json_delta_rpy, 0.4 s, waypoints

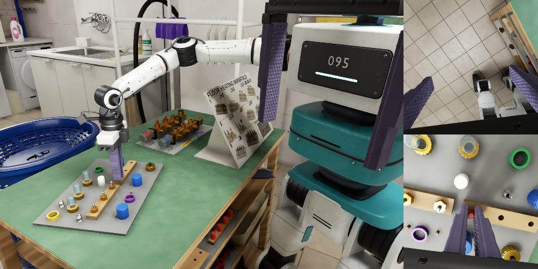R 528 -440 838, 0 0 -100, -61 -79 0, 11. L 474 183 1207, 0 0 -100, 0 -100 0, 128. Base. Camera 737 354 1328, -51 -76 -41, -83 55 1

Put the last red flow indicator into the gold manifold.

{"right": {"position": {"x": -14.7, "y": -13.8, "z": 55.4}, "rotation": {"roll": 0.0, "pitch": 0.3, "yaw": -2.0}, "grip": 0.06}, "left": {"position": {"x": -0.1, "y": 0.0, "z": 0.0}}, "base": {"forward": 0.0, "left": 0.1, "turn_left": 0.0}}
